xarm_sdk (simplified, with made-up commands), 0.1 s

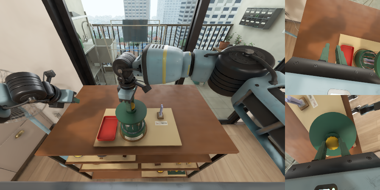R 456 58 225, 0 -1 -100, -98 21 -1, 36. L 473 337 237, 57 1 -82, 0 -100 -1, 20. Base. Camera 124 0 589, 75 0 -67, 0 -100 0
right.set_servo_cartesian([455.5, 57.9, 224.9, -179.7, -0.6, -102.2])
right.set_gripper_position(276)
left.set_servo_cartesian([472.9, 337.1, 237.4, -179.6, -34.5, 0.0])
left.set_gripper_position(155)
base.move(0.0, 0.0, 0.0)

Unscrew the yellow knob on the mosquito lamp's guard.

right.set_servo_cartesian([455.7, 57.6, 225.7, -180.6, 0.0, -72.7])
right.set_gripper_position(201)
left.set_servo_cartesian([473.2, 337.2, 237.0, -179.6, -34.5, 0.0])
base.move(0.1, 0.0, 0.0)
